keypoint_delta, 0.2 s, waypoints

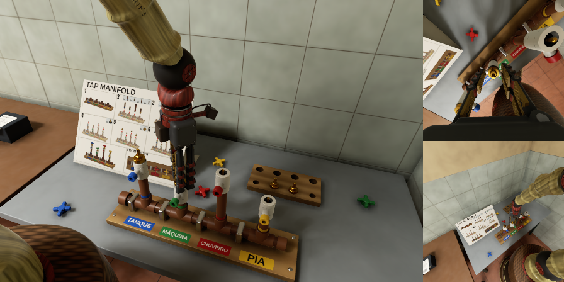R -69 458 505, -1 100 -1, 48 0 -88, 41. Base. Camera 638, 1 57 82, 100 -2 0

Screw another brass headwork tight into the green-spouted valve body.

R500500500518499465483499536
